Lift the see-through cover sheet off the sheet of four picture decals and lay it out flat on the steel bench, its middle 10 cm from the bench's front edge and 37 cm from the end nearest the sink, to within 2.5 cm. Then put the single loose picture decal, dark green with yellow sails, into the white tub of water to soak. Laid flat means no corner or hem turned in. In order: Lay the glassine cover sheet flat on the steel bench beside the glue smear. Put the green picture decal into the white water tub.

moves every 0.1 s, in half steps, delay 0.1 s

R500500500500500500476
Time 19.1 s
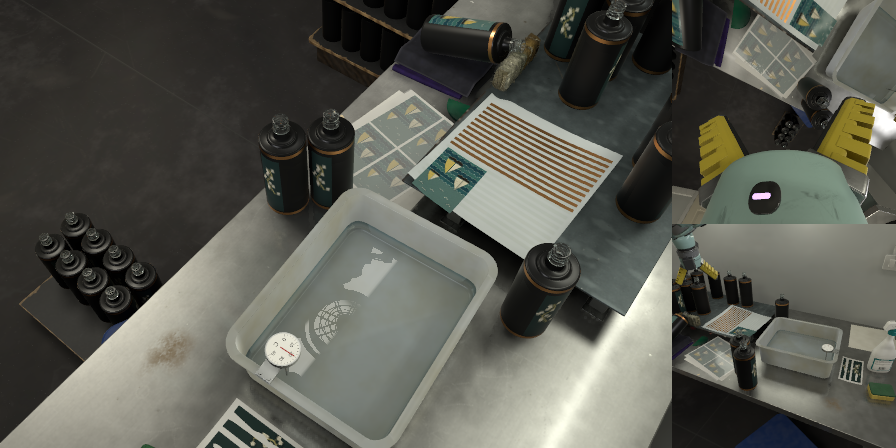C557 R520653467516598490501490401087e471597472

R502504500500504500500
R506508500500512496500
R510514500500522494500
R514518500500530490500
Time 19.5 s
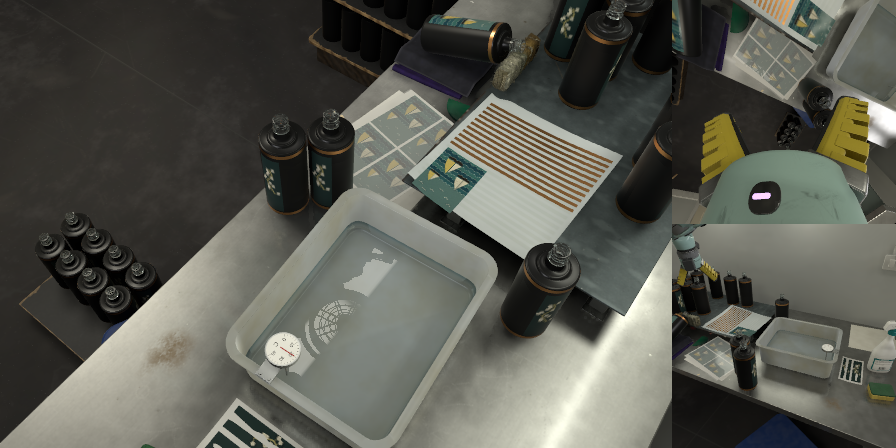C557 R521655467516598489493490401076e472598472

R518518500498534488500
R518520498498536488500
R518520498500538488500
R520520498500538488500
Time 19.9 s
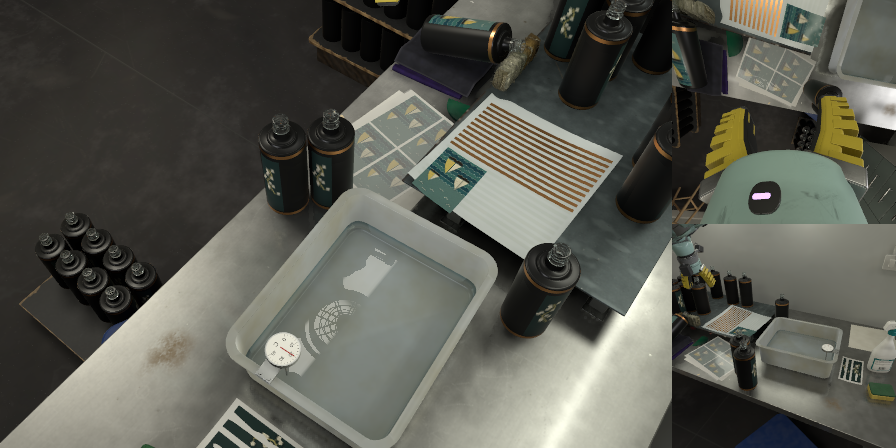C557 R525659467521596483467491406064e474600471

R518522500500536488500
R520520500498536488500
R520520502500536488500
R522518500500538488500
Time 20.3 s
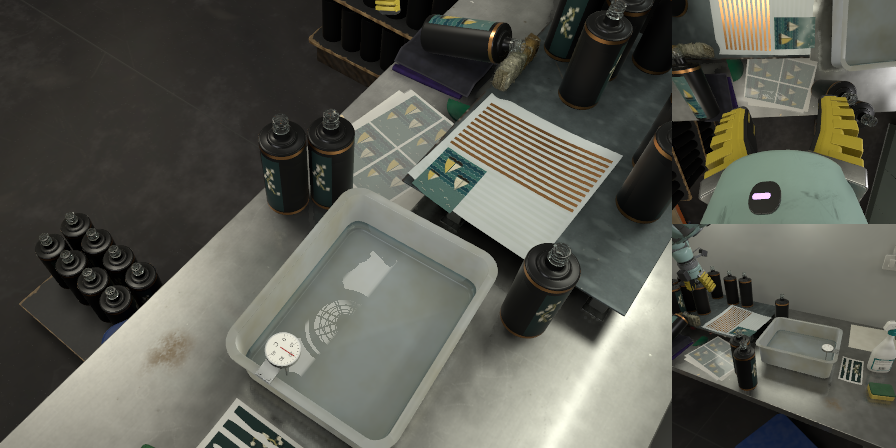C557 R529663467523594476443494418064e478602470

R516520500500538488500
R518520500500534488500
R516518500500530490500
R510514500500522494500
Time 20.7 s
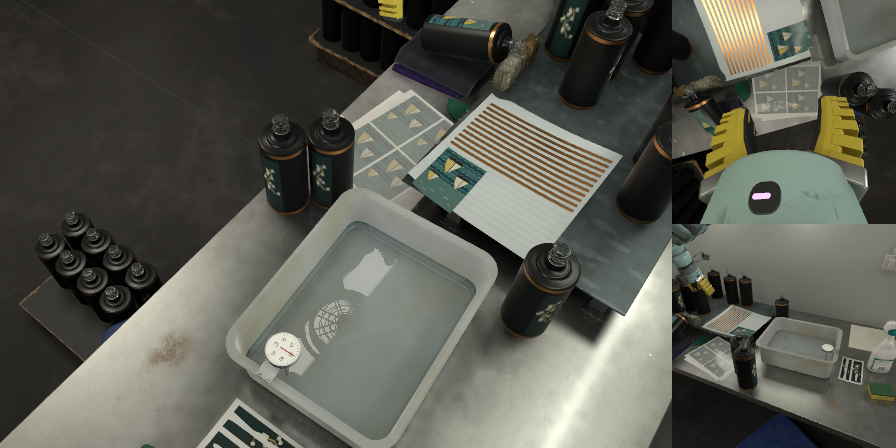C557 R532668467524592470424498435064e485604468

R506506500502514496500
hold
R500500500
R500500502500500500500
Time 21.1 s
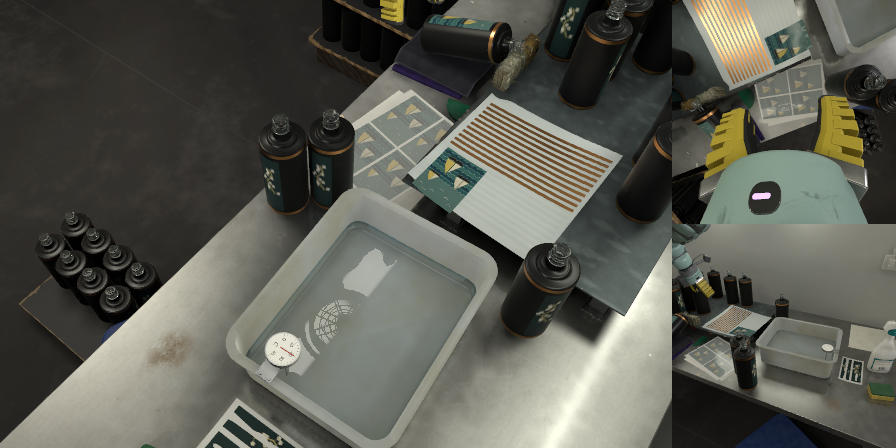C557 R533669467523592469420500440064e486604468

R500500500
hold
R500502500
R500508500e498512500
R500518500
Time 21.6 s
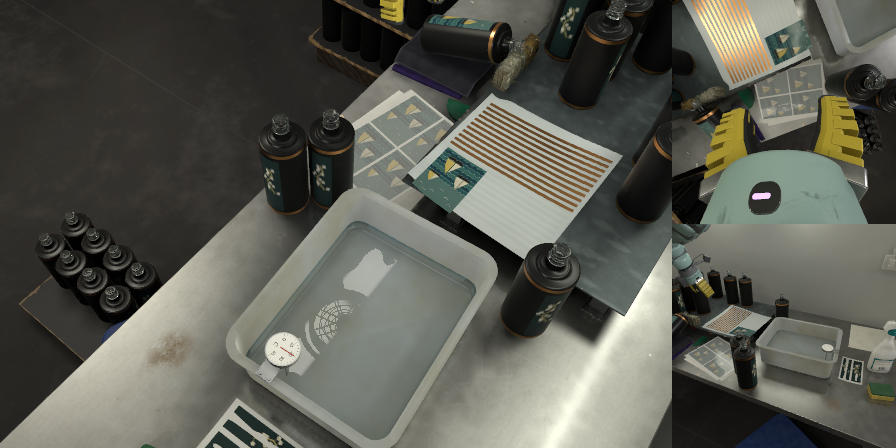C557 R533669467524592469420500440064e486604468

R498526500e498532500
R502532500e496538498
R498544500e496550500
R502548502e498552498
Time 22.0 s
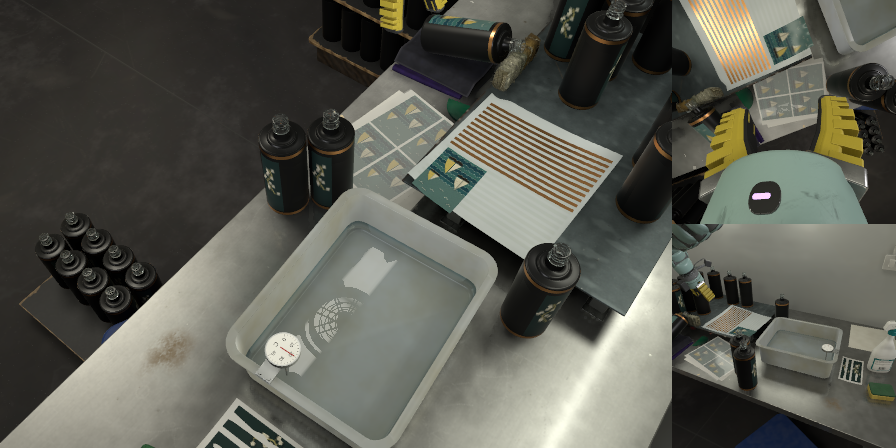C557 R533675467523592469420500440064e486612468

R500558500e502556496
R502560500e500560500
R500536500e498540502
R508520504e498526506
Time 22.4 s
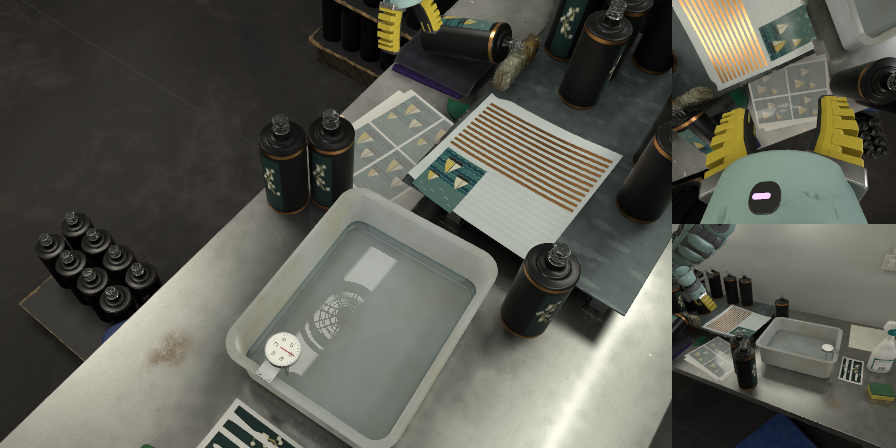C557 R532687466522592468420499440064e486622467

R502524502e498522508
R498524500e496520508
R500522500e496518510
R500520500e496516510
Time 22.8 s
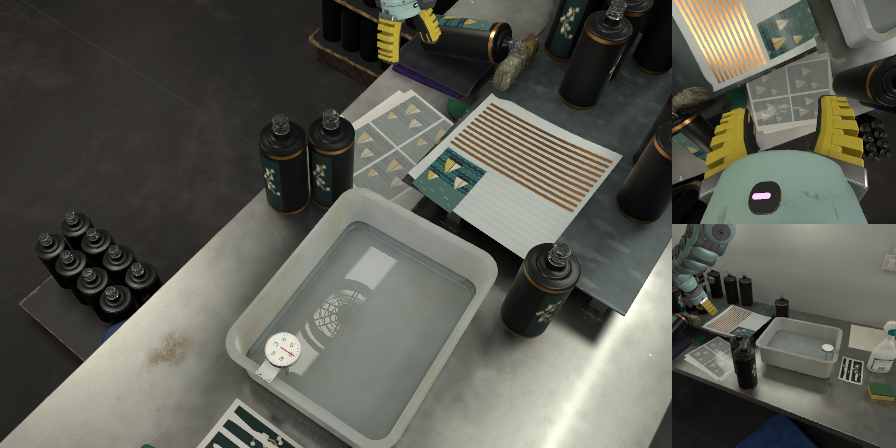C557 R533691467523592469420500440064e487627467

R500520498e496516510
R500522498e496518510
R500524500e498520510
R500524500e498520510
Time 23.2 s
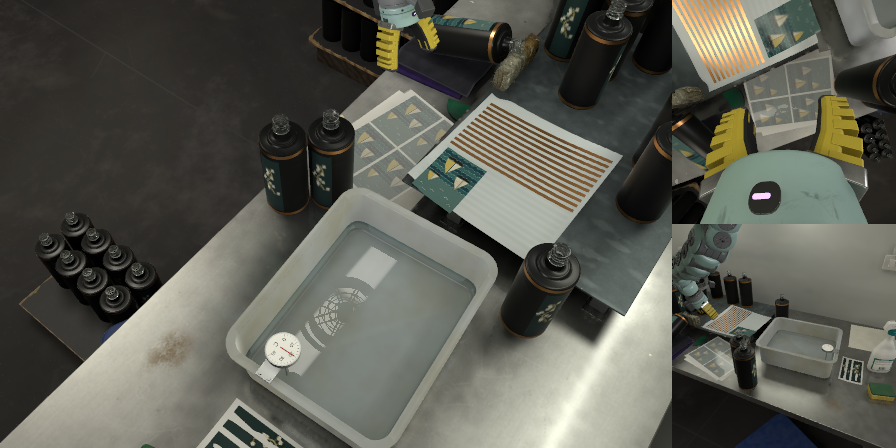C557 R533695466524592469420500440064e486632467

R500524500e498520510
R502524498e498522508
R502524500e498520508
R500518500e496514510
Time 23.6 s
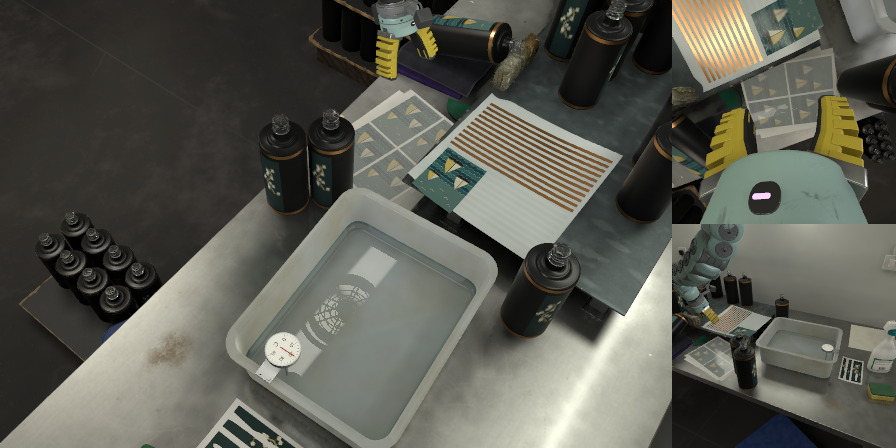C557 R533700466524592469420500440064e487637467

R500516500e496512510
R500518498e496514510
R500518500e496514510
R500516500e496512510
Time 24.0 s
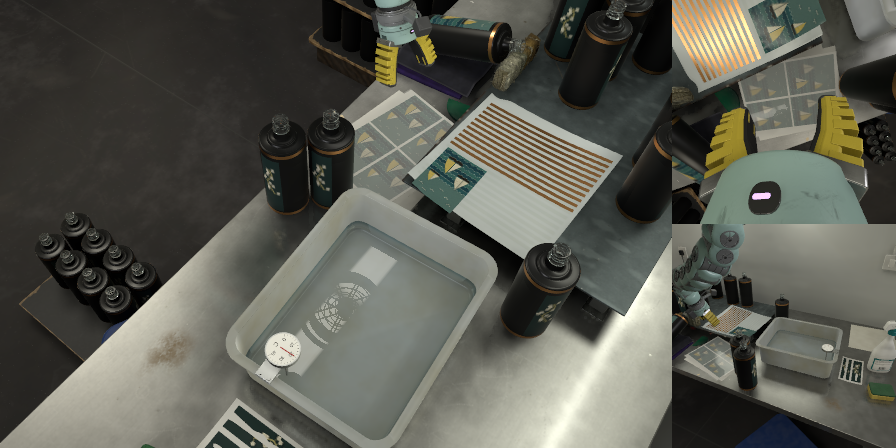C557 R533704467524592469420500440064e487640467

R500516500e496512510
R500516500e498512510
R500520500e498516510
R500524500e498520510
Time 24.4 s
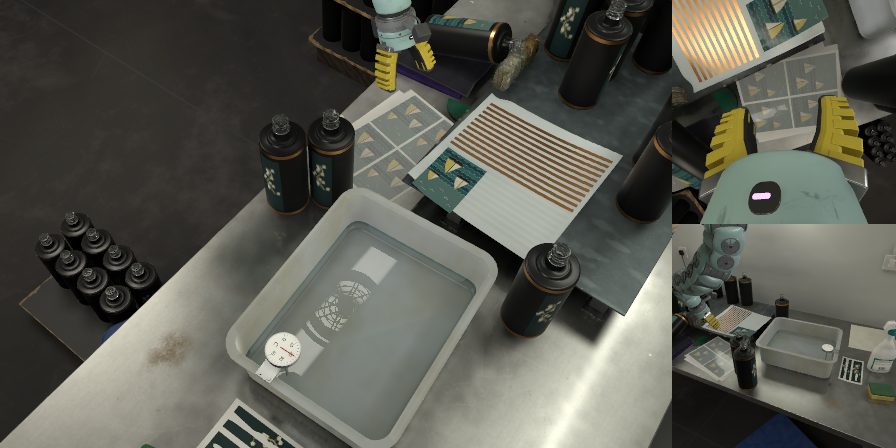C557 R533707467524592469420500440064e486644467

R502524498e498522508
R500524500e498522508
R500526500e496524510
R500530500e498526508
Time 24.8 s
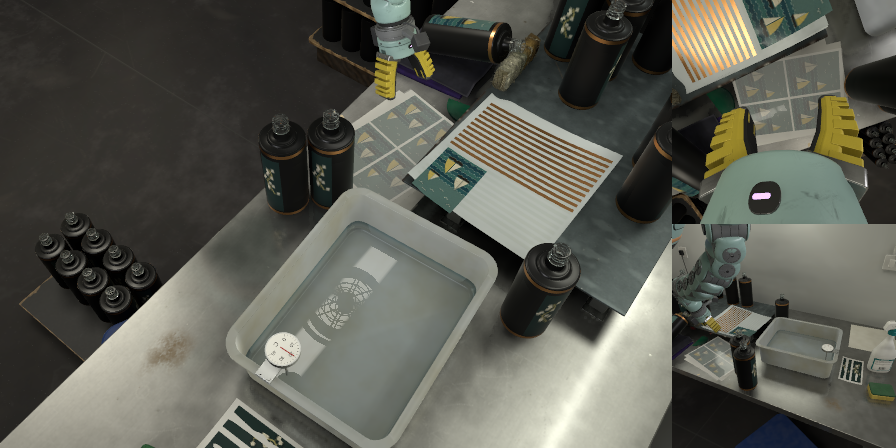C557 R533712467524592469420500440064e486649467

R502524498e498522508
R502524500e498520510
R498526500e496520510
R500524500e496520510
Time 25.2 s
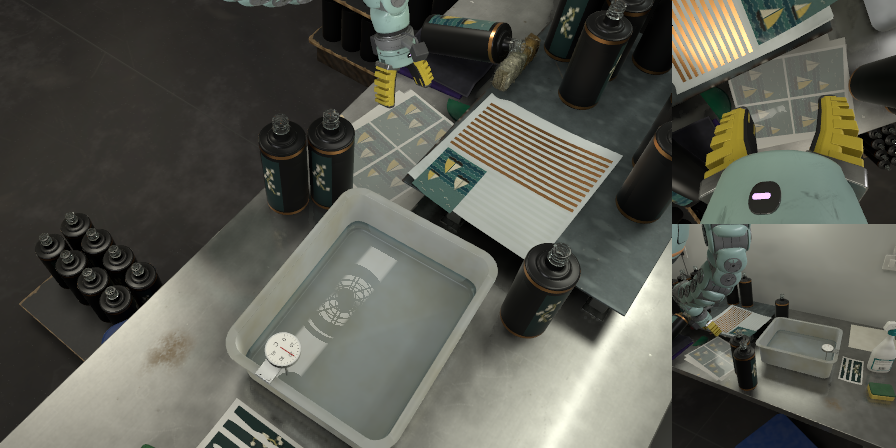C557 R533718467524592469420500440064e487654467

R500522500e496518510
R500522500e498518510
R500524500e498520510
R500526500e498524508
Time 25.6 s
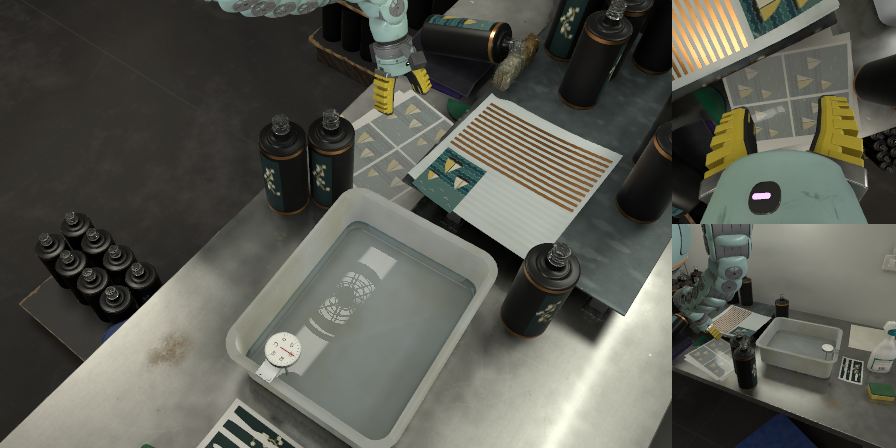C557 R533723467524592469420500440064e486659467

R500526500e498524508
R500528498e498526508
R500536498e498532508
R500532500e500530506
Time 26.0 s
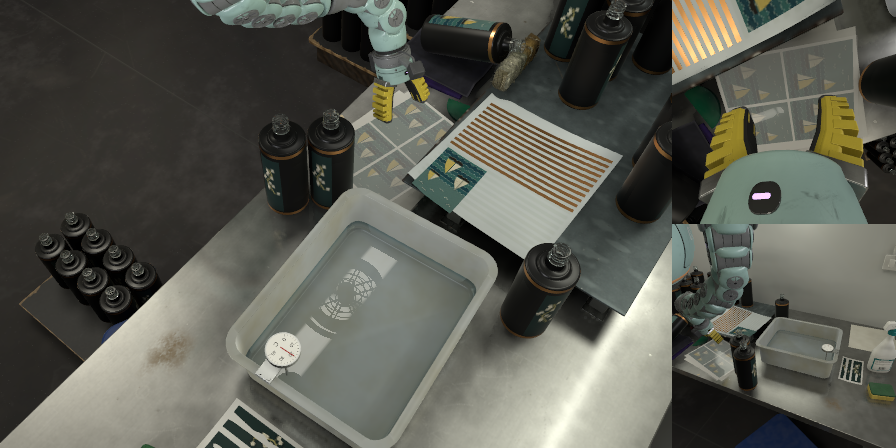C557 R533729467523592469420500440064e486665467

R502532500e500530508
R502534500e500532506
R500530502e500528506
R502524500e498522508
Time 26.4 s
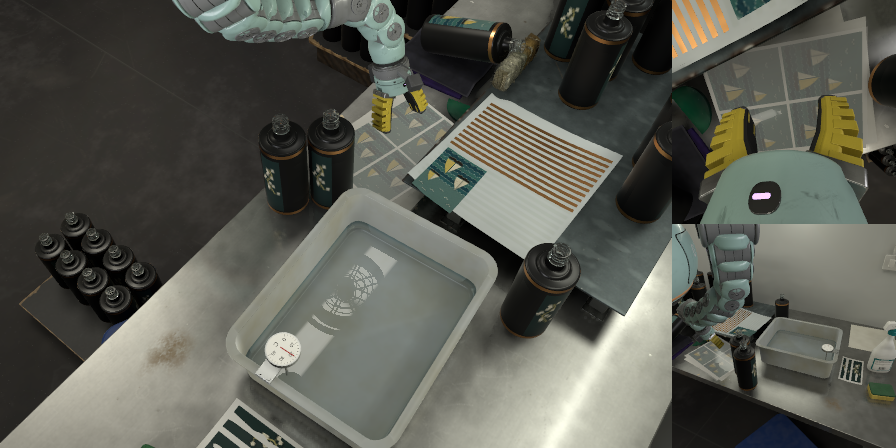C557 R533736467524592469420500440064e486672467

R498526500e504516502
R500518500e498514508
R500514500e502510506
R500512500e494512510
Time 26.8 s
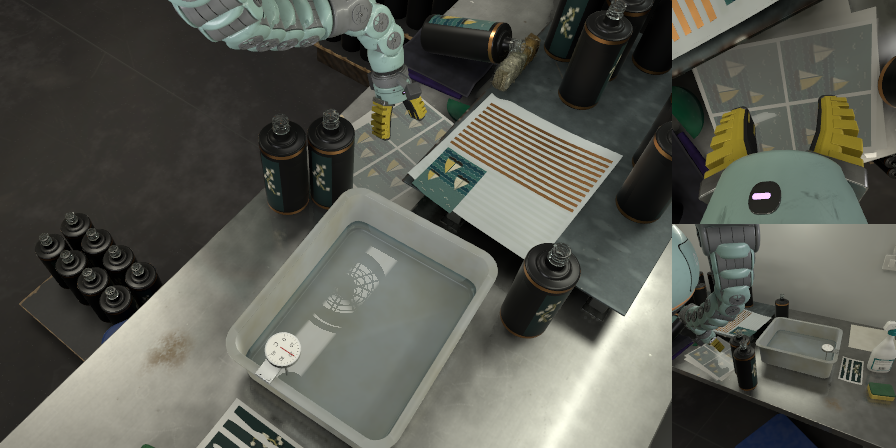C557 R533740467524592469420500440064e487676467

Re498506508
Re496500510
Re498496510
Re498496508
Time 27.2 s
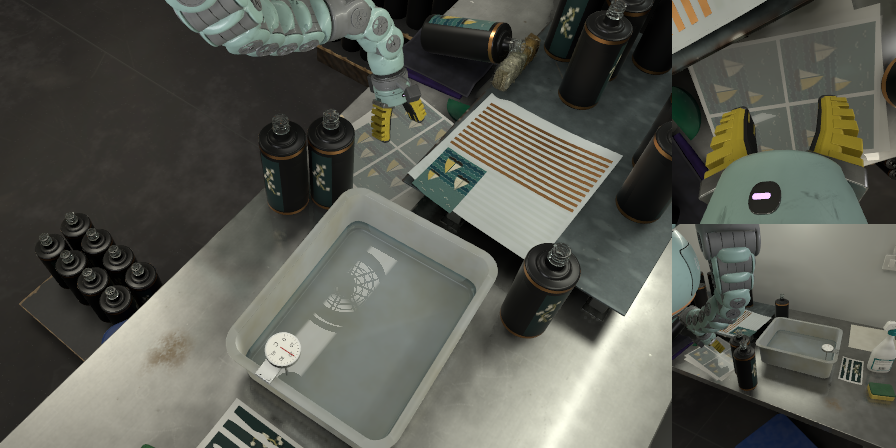C557 R533741467523592469420500440064e486677467

R500500500e498496508
Re498498508
Re498498508
Re498498508
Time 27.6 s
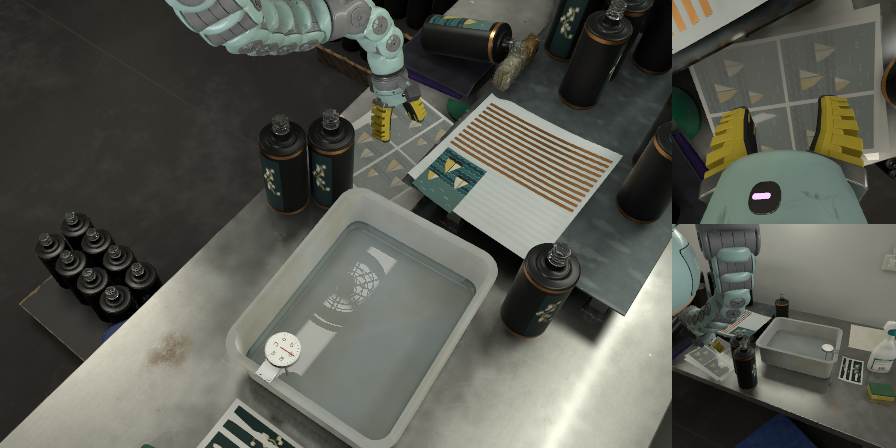C557 R533741467523592469420500440064e486677467

Re498496508
Re500498508
Re500498508
hold
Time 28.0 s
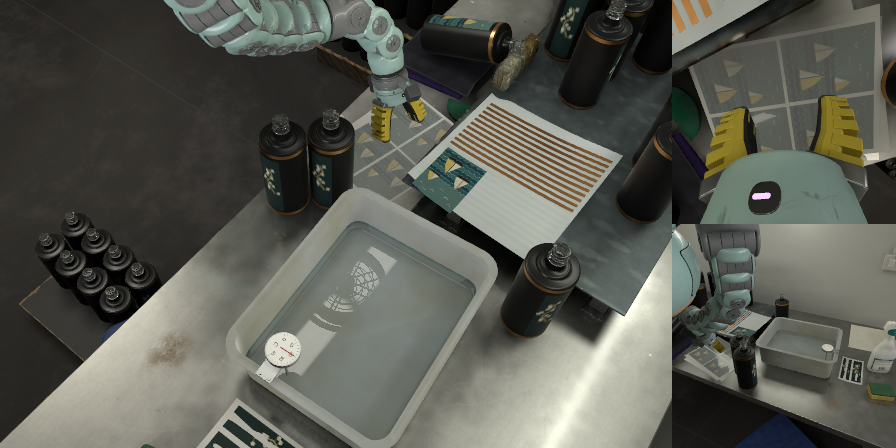C557 R533741467523592469420500440064e486677468

hold
R502502498
R500506498
R500510500
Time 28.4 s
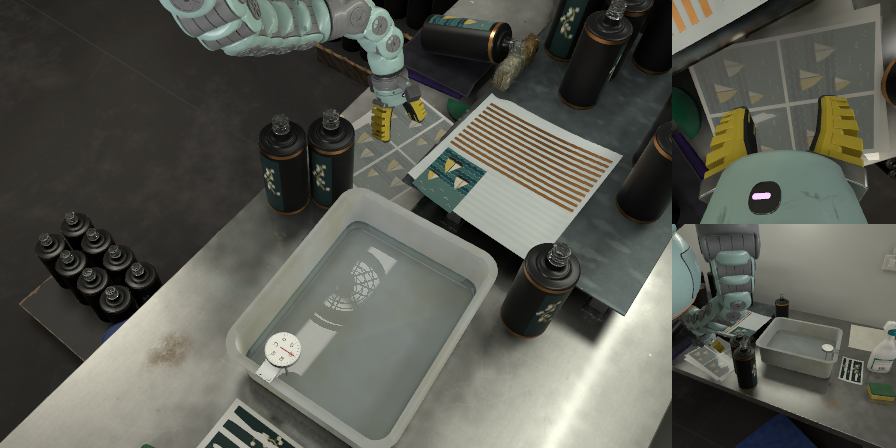C557 R533741467523592469420500440064e486677467

R500512500
R500512500
R500512500
R500512500
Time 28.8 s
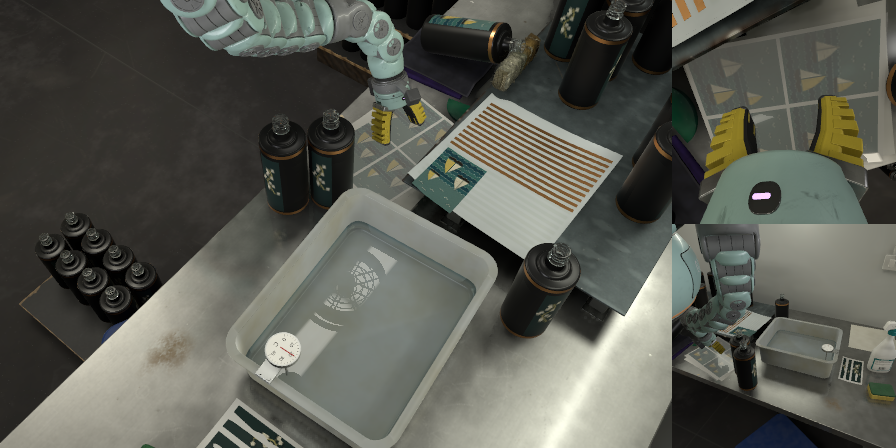C557 R533743467524592469420500440064e488677467

R500512500
R498512500500500500500
R500512502
R502512502
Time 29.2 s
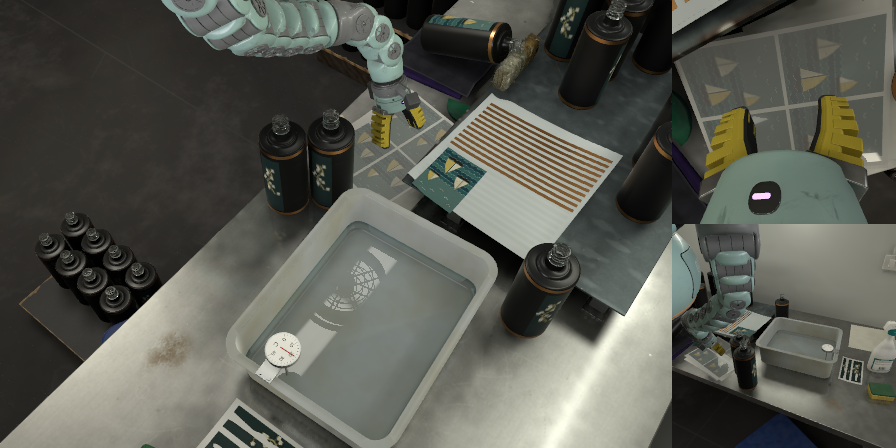C557 R532746467523592469420500440064e489677466

R502512500
R500512498
R500510500
R500512502
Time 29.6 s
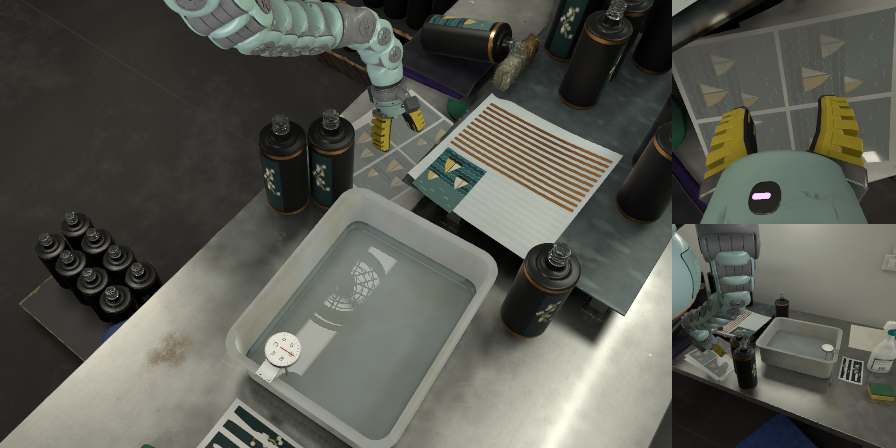C557 R533748467524592469420500440064e492677465

R500512502
R500512500
R502510500
R500512500
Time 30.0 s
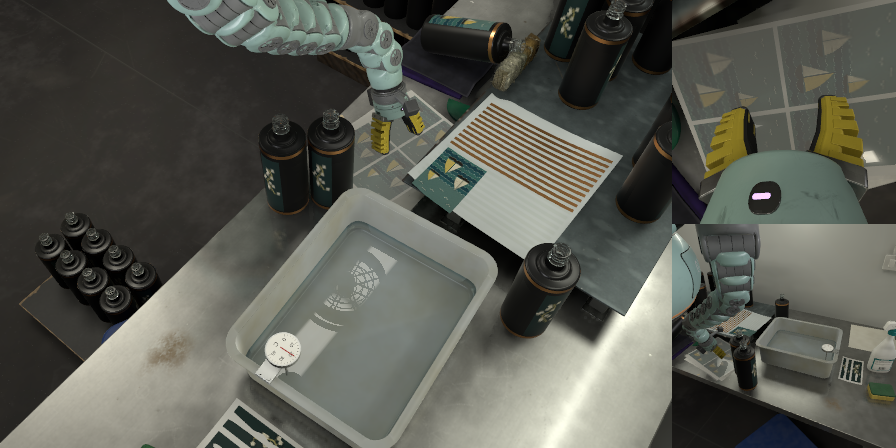C557 R533751467523592469420500440064e494677465

R500512500
R500512502500498500500
R500512502
R500510502
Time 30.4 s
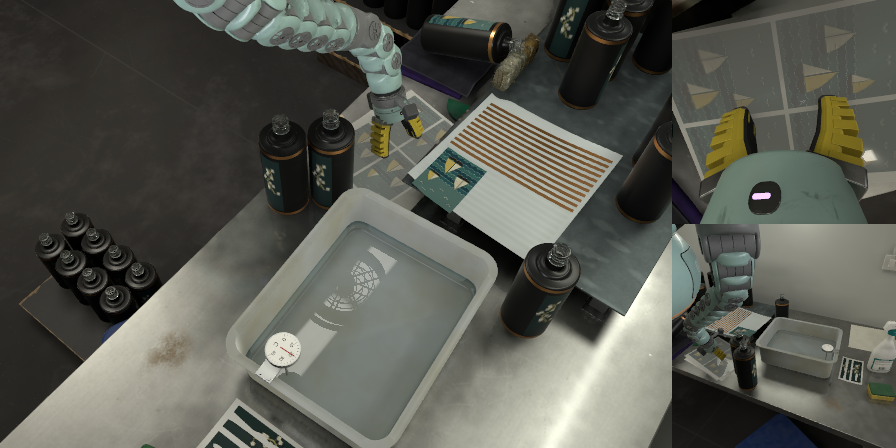C557 R533753467524592469421500439065e498675466

R498500500e494504496
R498498498502500500497e488510490
R498500496
hold
